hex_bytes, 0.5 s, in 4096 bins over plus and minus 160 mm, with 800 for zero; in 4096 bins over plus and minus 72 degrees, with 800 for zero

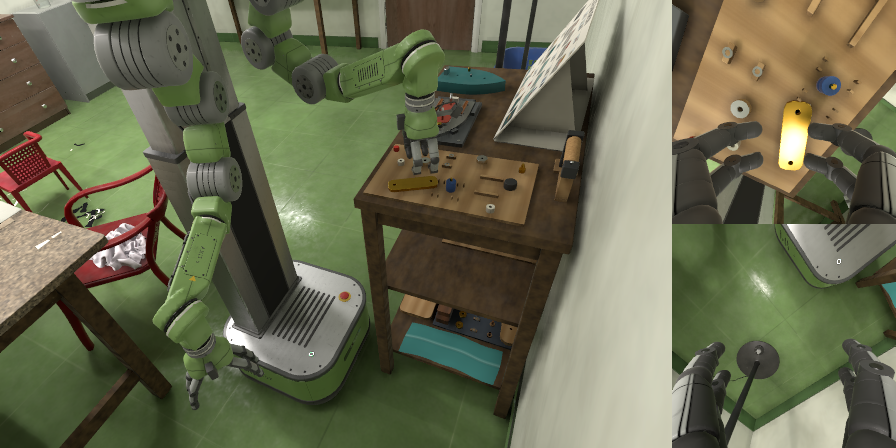R -360 830 431, 0 100 0, 90 0 44, 126, tips 18 -74 147, 18 74 147, -18 74 147, -18 -74 147. L 121 568 798, 1 100 1, 7 1 -100, 44, tips 18 30 130, 18 -29 130, -18 -30 131, -18 29 130. Base. Camera 1483, -9 67 73, 99 14 0

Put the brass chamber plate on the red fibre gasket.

8008008008008008000008008008008008008008008008008008008007368978767FE7F9852A6F800800800800800800800800800800800800800800800
